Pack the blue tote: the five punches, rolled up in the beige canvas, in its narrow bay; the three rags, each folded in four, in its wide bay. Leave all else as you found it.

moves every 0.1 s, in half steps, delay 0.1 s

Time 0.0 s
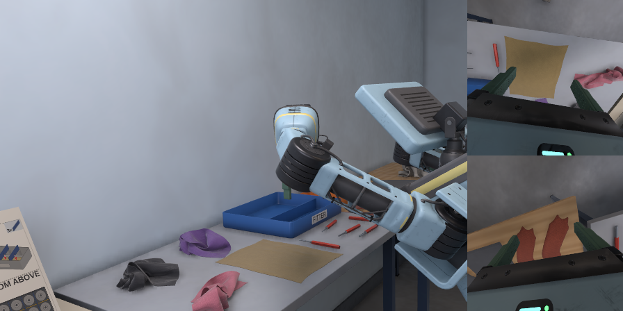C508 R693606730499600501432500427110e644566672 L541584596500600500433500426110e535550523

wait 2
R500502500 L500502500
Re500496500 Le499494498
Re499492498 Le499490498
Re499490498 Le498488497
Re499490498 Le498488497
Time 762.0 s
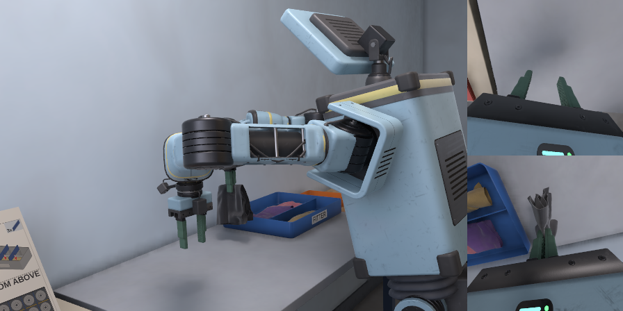C508 R492595672500600500436500423003e568543679 L468606561500600500568500574051e485533489

hold
hold
hold
hold
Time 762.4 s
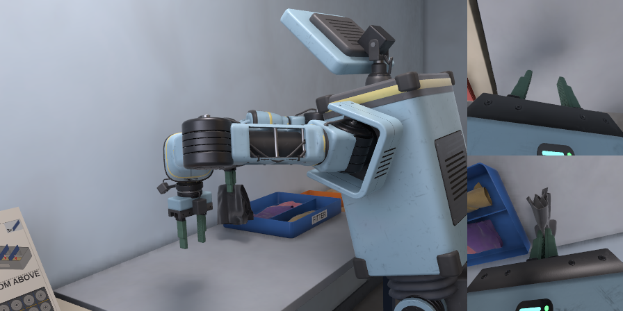C508 R492595672500600500436500423003e568543679 L468606561500600500568500574051e485533489

hold
hold
hold
hold
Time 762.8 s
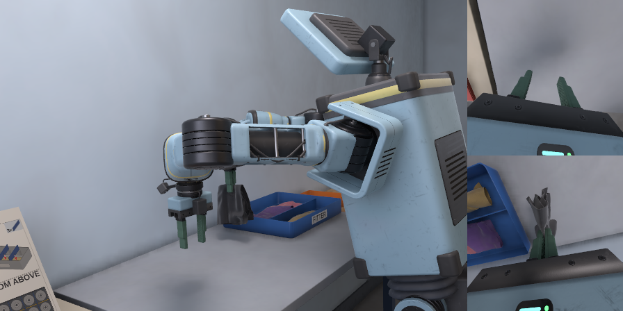C508 R492595672500600500436500423003e568543679 L468606561500600500568500574051e485533489

R491502515498500501500
R482504529497502502500
R483508536497502502500
R488510537498500504500
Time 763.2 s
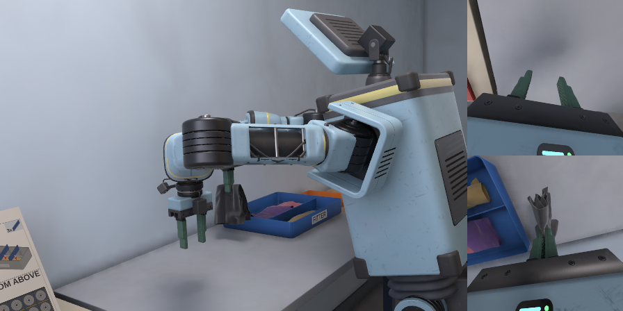C508 R489595676499600498436498423003e567543677 L468606561500600500568500574051e485533489

R496510534497500505500
R502512534495502504500
R509518534494502505500
R513524533494502505500
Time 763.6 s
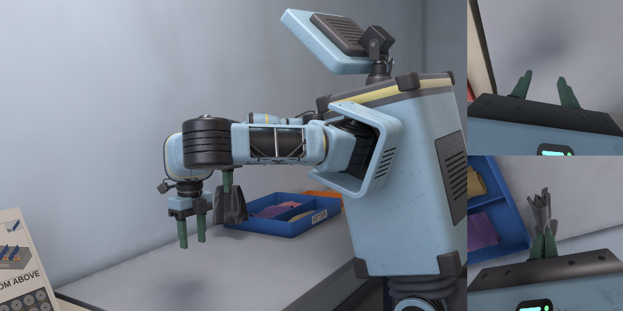C508 R489598683496600495436494424003e567544677 L468606561500600500568500574051e485533489

R517526535494502505500
R523528538492502506500
R528528542491500507500
R532526544489500506500
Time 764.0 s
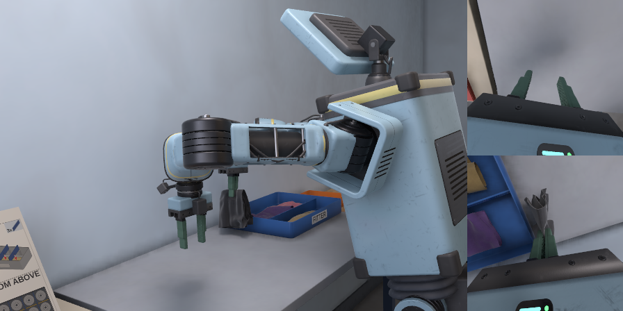C508 R493604691492599490435487425003e573548684 L468606561500600500568500574051e485533489

R533524545489502506500
R534524547491502507500
R532526544494502505500
R529526540495502504500
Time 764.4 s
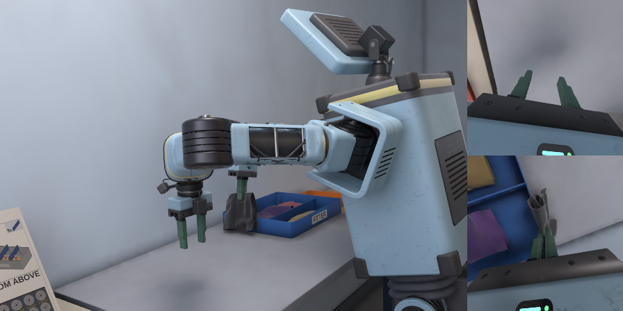C508 R501609701487598483435479427003e582553692 L468606561500600500568500574051e485533489

R527526535
R526526533497500502500
R523526533494500502500
R522524531494502502500
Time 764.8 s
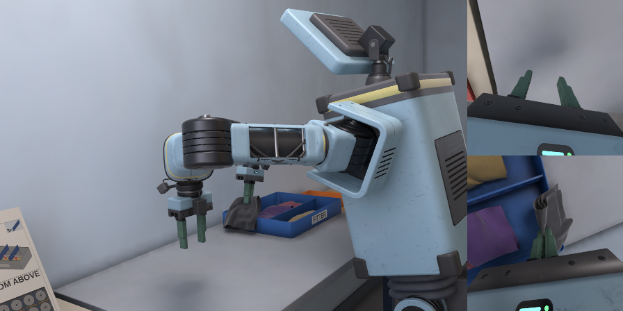C508 R506615709485597480436475428003e587556695 L468606561500600500568500574051e485533489

R519518528
R520514525
R519514524
R517512522
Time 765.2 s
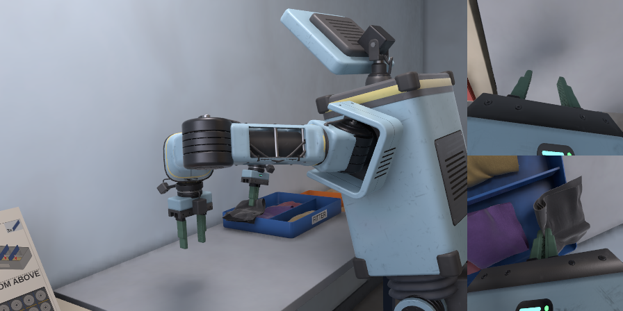C508 R511619715484596479435473428003e590558697 L468606561500600500568500574051e485533489

R515510519500502500500
R512508516
R507504509
hold
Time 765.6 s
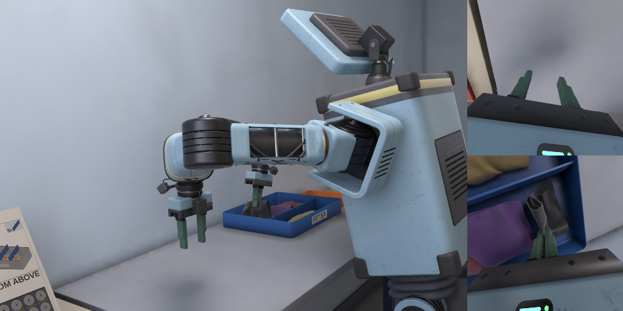C508 R514621719484596479435474429003e592559698 L468606561500600500568500574051e485533489

hold
hold
R505506506
R511512514500498500500
R514514517
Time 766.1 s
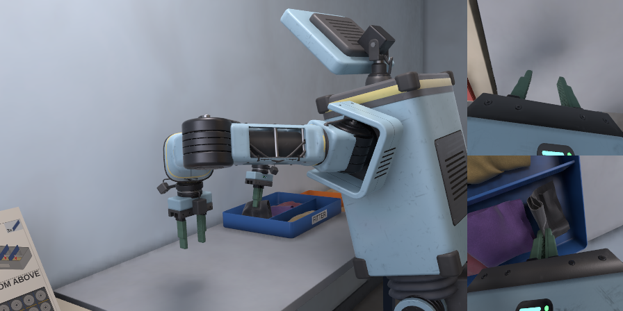C508 R514621719484596479435474429003e592559698 L468606561500600500568500574051e485533489

R511512514502498499500
R510514513
R509516511501498502500
R509516511501498502500
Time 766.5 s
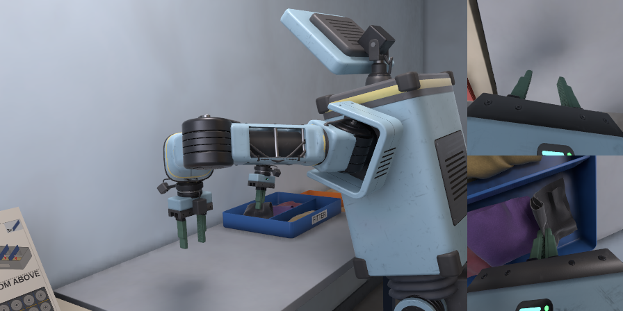C508 R517624723485597479436475428003e592560698 L468606561500600500568500574051e485533489

R507514509502498499500
R506514508502498499500
R505516506500496500500
R506516508
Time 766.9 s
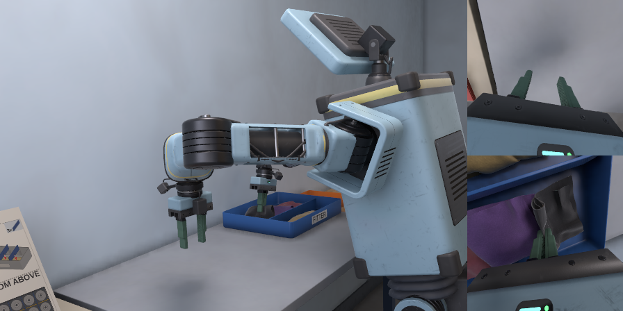C508 R519627725485597480437475426003e592562697 L468606561500600500568500574051e485533489

R504516505501498502500
hold
R501504502
hold
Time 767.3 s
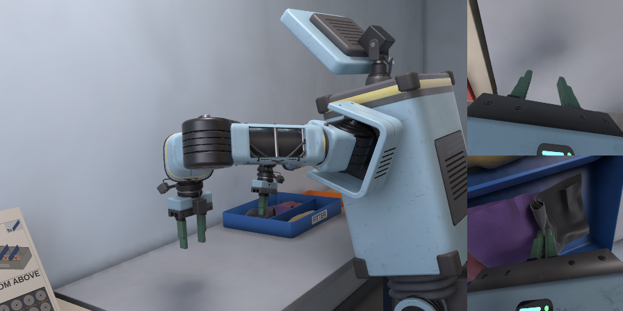C508 R519631726485597480438475425003e592563697 L468606561500600500568500574051e485533489

hold
hold
R501500502499500498510
R501498504499502498514
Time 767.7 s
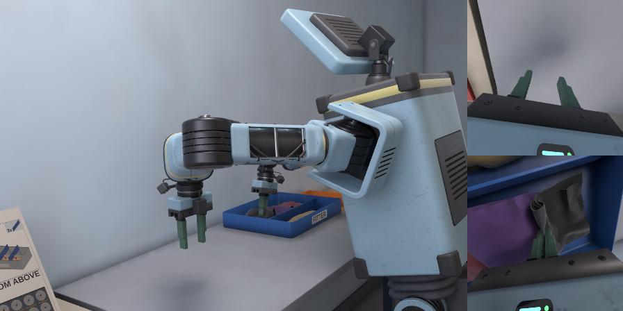C508 R520631726485597480438475425005e592563697 L468606561500600500568500574051e485533489

R502498506
R505500506500502500509
R506500508
R506498511
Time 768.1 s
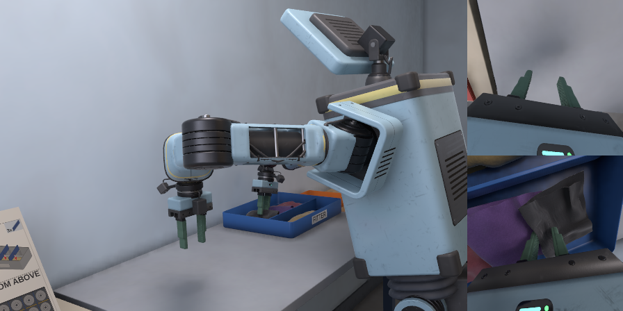C508 R520630727485597480437475426026e592563697 L468606561500600500568500574051e485533489

R507494512500502500500
R508490514500502497500
R510484515500502497500
R510478515502502499503
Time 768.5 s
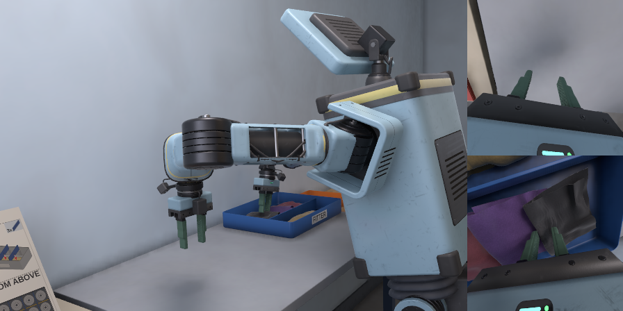C508 R522629730486597480436476427026e592562697 L468606561500600500568500574051e485533489

R511470514503504498500
R510464513505506496500
R509458511505506493500
R506454508505504493504
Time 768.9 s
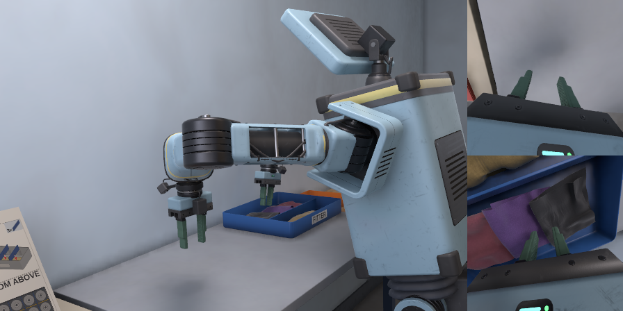C508 R524622733488598483433479429029e594559699 L468606561500600500568500574051e485533489

R504454502506504495500
R506458495508506494503
R510460490508506494500
R509460483505506493503
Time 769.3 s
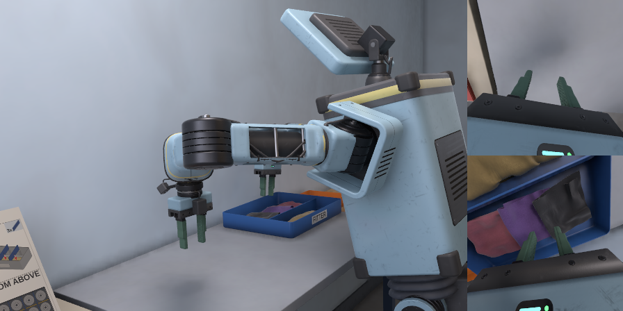C508 R526612733492599489430486430036e597554702 L468606561500600500568500574051e485533489

R511464476505506493500
R514464469508504494504
R516464462508504494500
R515468460505504493500
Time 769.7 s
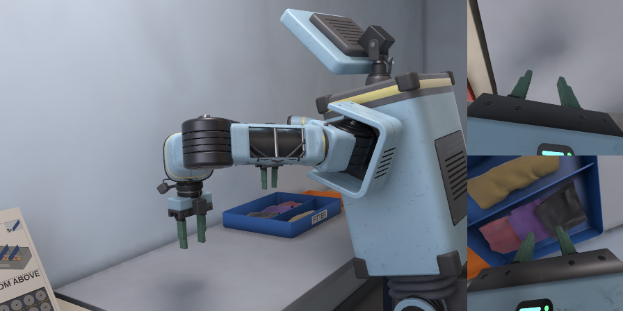C508 R528604727496600495426493433043e603549705 L468606561500600500568500574051e485533489

R509482475
R504494492502502499500
hold
hold
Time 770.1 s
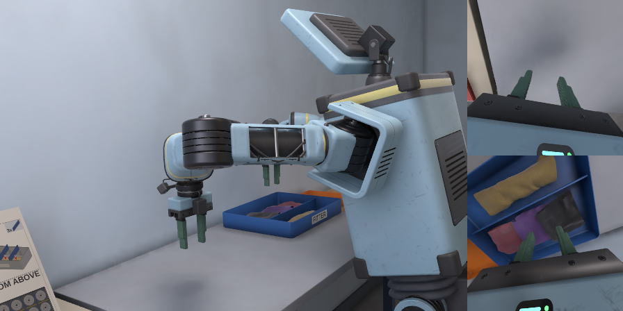C508 R530601723498600497425497434043e606547706 L468606561500600500568500574051e485533489

hold
hold
R509498470500498500506 L508496497500500500505
R520496441500498500512 L517492492500500500510
R527496431500498500500 L520490490
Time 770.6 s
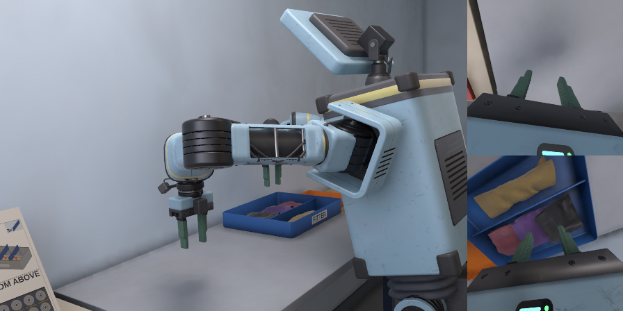C508 R531600718498600497426497433055e607547707 L469605561500600500568500574059e486533489

R528496429500496500506 L520492490500500500505
R525496429 L518492491
R524496430499498498506 L517492492500500500506
R524496430499498498500 L518492491
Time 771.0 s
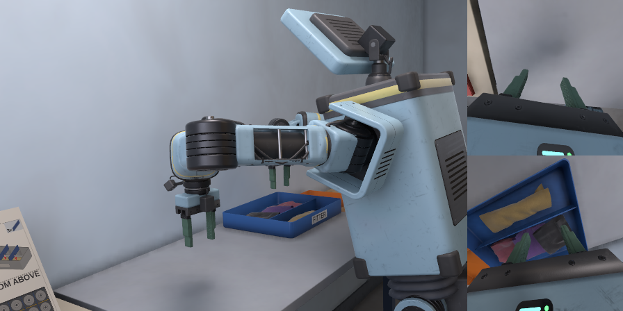C508 R537599703498600498427497432067e614548709 L473603559500600500567500574072e487533485

R527496431500498500506 L520492490500500500505
R527494431500496500500 L519492492
R525494432499496498507 L519492492500500500506
R525496432 L518492491
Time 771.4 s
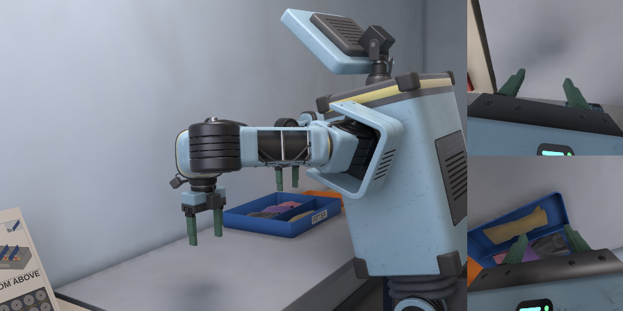C508 R542598688498600498428497430079e617548710 L477602557500600500567500574083e489534483

R525496429502498499506e497494500 L518492491500500500505
R525496429e492492499 L520492490
R524496430500498500506 L518492491500500500506
R525496429499496498500 L518492491
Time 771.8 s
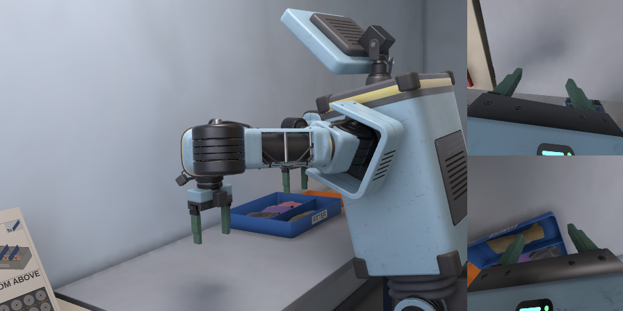C508 R548598672499600499429498429092e616547709 L481600555500600500568500574094e491534480

R525494429499496498506 L518490491500500500505
R525496432500498500500 L518492491
R527496431500498500506 L519492492500502500505
R527496431 L519492492
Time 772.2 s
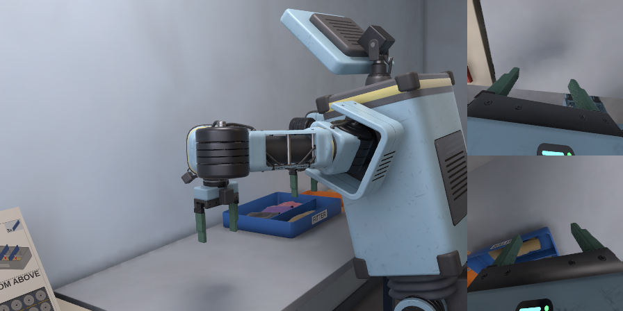C508 R553597657499600499431499428104e612548708 L486598553500600500568500574104e493535477

R524496430500498500506 L520492490500500500506
R524496430500496500500 L519492488
R523496436 L517494492
R515496460 L509496495
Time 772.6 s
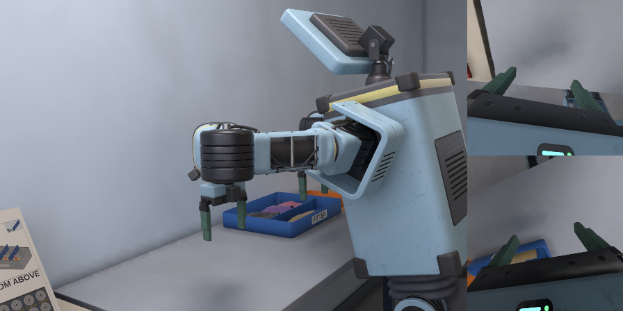C508 R559596642499600500432499426110e604548706 L490596551499600500568500573110e495536474

L504498499
hold
hold
hold
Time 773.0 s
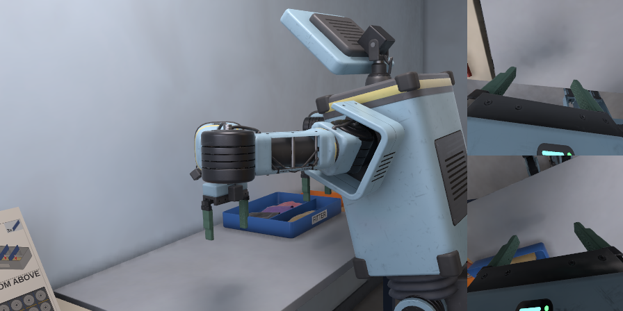C508 R560596638499600499432499426110e600548704 L491596551499600500568500573110e495536474

hold
hold
hold
hold
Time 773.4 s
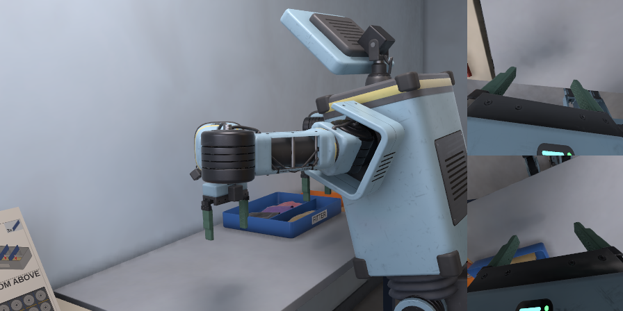C508 R560596638499600499432499426110e600548704 L491596550500600500568500573110e495536474

hold
hold
hold
hold
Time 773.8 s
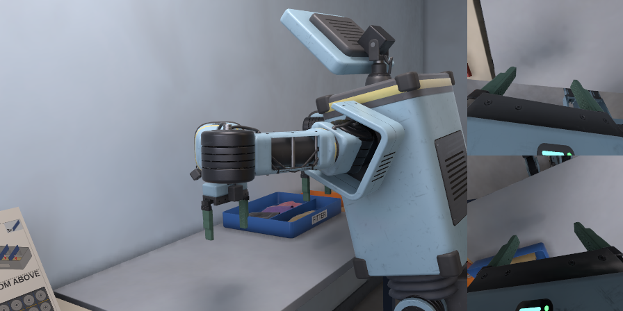C508 R560596638499600499432499426110e600548704 L491596550500600500568500573110e495536474

done
